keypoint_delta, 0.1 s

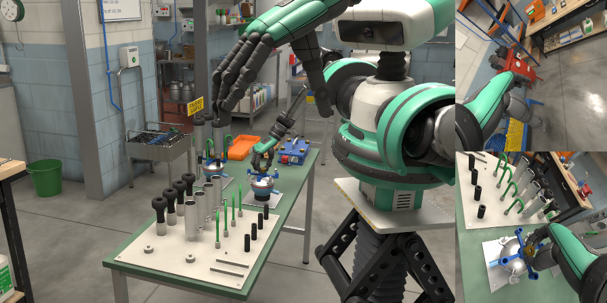R 142 644 1592, -3 100 3, -91 -1 -41, 20, tips 14 29 124, 23 64 125, 6 63 125, -10 43 56, -22 42 50. L 52 111 453, 0 100 -1, 99 0 11, 96, tips 15 12 123, 21 -106 124, 4 -106 125, -13 -107 122, -28 -104 102. Base. Camera 780, 0 34 94, 100 1 0

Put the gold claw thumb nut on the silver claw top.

R500500500488500495514501506t501503499i500499499m500497499r500500500l501500500 L500500500 B500500500
